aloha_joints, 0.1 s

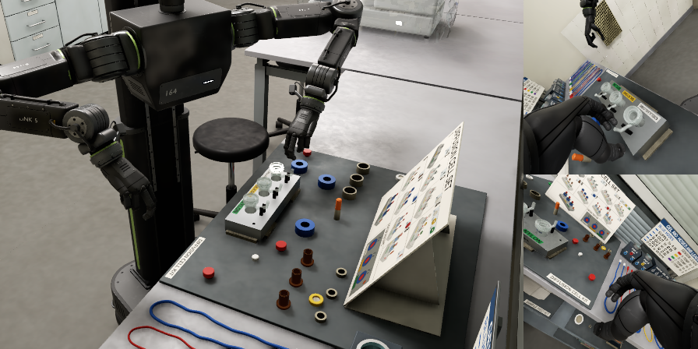R joints 118 98 -122 134 72 -55 22, 399 -322 961, -1 0 -100, 94 33 -1, 42, tips 13 12 105, 20 66 106, 5 66 105, -8 34 55, -18 33 50. L joints 104 66 -120 131 89 -37 -10, 382 146 922, 0 0 -100, -33 95 0, 28, tips 12 -19 104, 20 -59 105, 5 -60 105, -9 -34 55, -18 -32 50. Torso joints 705. Base. Camera 1211 -694 1602, -63 55 -54, 65 76 3
[1.813, 1.159, -2.093, 2.291, 1.561, -0.642, -0.183, 0.35, 0.012, -0.019, 0.104, 0.020, -0.059, 0.105, 0.005, -0.060, 0.105, -0.009, -0.034, 0.055, -0.018, -0.032, 0.050, 2.062, 1.711, -2.125, 2.342, 1.251, -0.963, 0.381, 0.52, 0.013, 0.012, 0.105, 0.020, 0.066, 0.106, 0.005, 0.066, 0.105, -0.008, 0.034, 0.055, -0.018, 0.033, 0.050, 0.705, 0.000, 0.000, 0.000]

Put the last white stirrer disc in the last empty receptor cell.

[1.885, 1.397, -2.075, 2.323, 1.498, -0.746, -0.030, 0.35, 0.012, -0.018, 0.105, 0.020, -0.059, 0.105, 0.005, -0.060, 0.105, -0.009, -0.034, 0.055, -0.018, -0.032, 0.050, 1.976, 1.418, -2.190, 2.252, 1.182, -0.761, 0.490, 0.52, 0.013, 0.012, 0.105, 0.020, 0.066, 0.106, 0.005, 0.066, 0.105, -0.009, 0.034, 0.055, -0.017, 0.033, 0.050, 0.705, 0.000, 0.000, 0.000]
